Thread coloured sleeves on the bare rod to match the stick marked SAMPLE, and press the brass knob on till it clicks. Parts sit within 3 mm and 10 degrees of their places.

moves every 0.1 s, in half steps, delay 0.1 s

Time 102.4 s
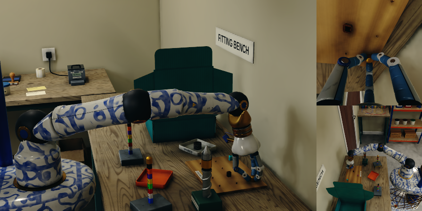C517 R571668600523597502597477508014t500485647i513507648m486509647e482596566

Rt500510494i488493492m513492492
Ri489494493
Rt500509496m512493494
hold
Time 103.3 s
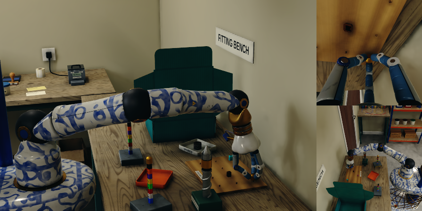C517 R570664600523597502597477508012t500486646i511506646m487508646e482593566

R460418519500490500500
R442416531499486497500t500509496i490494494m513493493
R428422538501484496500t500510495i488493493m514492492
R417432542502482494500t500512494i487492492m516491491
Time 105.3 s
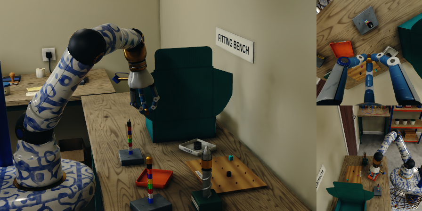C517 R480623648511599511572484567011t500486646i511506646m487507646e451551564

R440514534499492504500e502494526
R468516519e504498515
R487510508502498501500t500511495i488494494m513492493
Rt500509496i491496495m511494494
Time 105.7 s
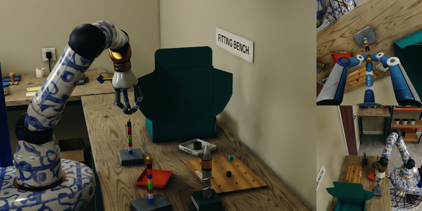C517 R469626654509599511570486570011t500486646i511506646m487507646e451550568

hold
hold
R501502498498500499500i490495495m511493494
R501506498496500499500
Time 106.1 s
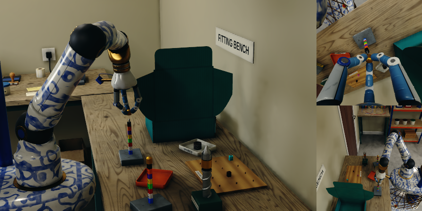C517 R469626654508599511569486571012t500486646i512506646m487508646e451550568

R500510500496500499500
R500512500
R498512499
R500510500
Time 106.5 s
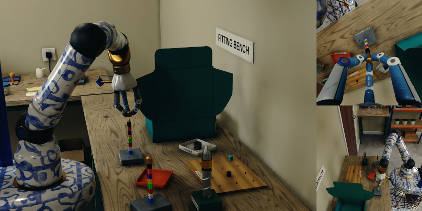C517 R469628654509599509569487571012t500486646i512506646m487508646e451550569

R500510500
R500510500
R500510500
R500508500
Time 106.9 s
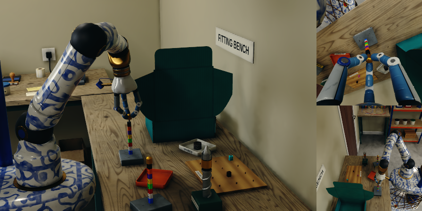C517 R469631654509599509569487571012t500486646i512506646m487508646e452550570

hold
hold
hold
R500502500t500514492i483491490m517489489
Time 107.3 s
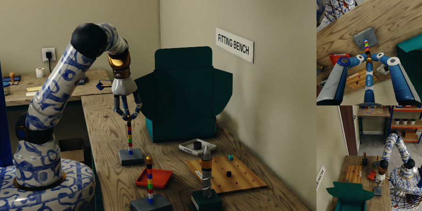C517 R469631654509599509569487571012t500486646i512506646m487508646e452550570

R500506500t500518490i479489486m521487485
R500508500m522487485
R500508500
R503508499t500519489i478488485m523486484
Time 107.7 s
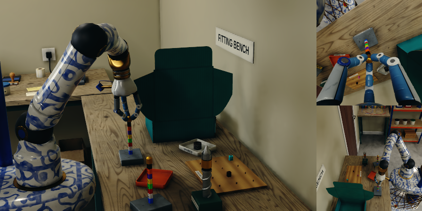C517 R469632654509599509569487571010t500487646i511506645m488508646e452550570

R503510499t500521488i476486483m526484481
R502512501t500523486i473485480m529483478
R502514501t500524485i472484478m530482476
R503516499
R503518499
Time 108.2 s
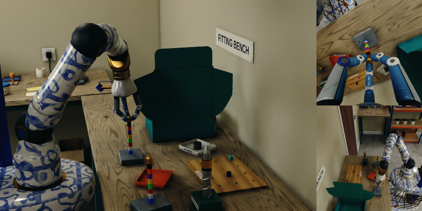C517 R469633654509599509569487571010t500488645i511506645m488508645e452550570

R503520499i471484477m529482477
R502500501
hold
hold
hold
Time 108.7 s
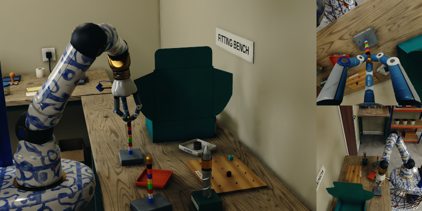C517 R469633654509599509569487571010t500488645i511506645m488507645e451550570

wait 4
R503500499
R503498499
R502496501
hold
R502494501
hold
R500500500
hold
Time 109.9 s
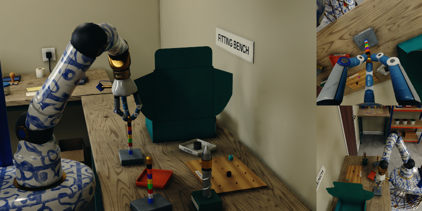C517 R469632654509599509569488571010t500487646i511505645m488507645e451550570

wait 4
Rt500522487i473486480m527485480
R503500499t500510495i487493493m513492493
Rt500499500i500500501m500500501
R500496500i501500500m499500500
R499488497t500499499i501501499m499501499
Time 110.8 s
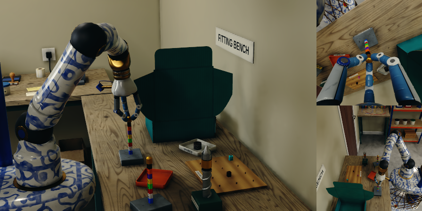C517 R469632654509599509569487571013t500485646i512506646m487508646e451550570

R495476494t500499499i501501499m499501499
R486462485503500495500t500497499i502502499m497502499
R475452476507500490500t500490501i509506501m491505501e463490452
R460444460515500486500t500485501i514508501m487508501e454500419
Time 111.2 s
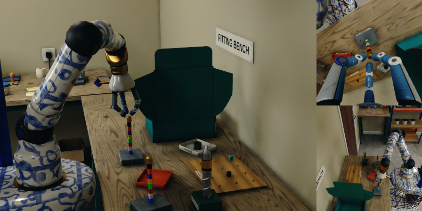C517 R466625651513599512569483571021t500481645i516508645m483510645e446548564

R447442446521500480500t500481501i517510501m484509501e452516394
R445444442522500479500t500483500i515509500m485508500e457530390
R452450450518500481500t500489500e466538406
R466466464514500487500i506504500m495503500e477532435
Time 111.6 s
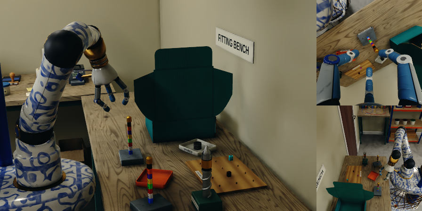C517 R456613641527593526565462566061t500461646i533519646m466519646e437553543

R479480478508500491500e487522462
R490490490
hold
hold
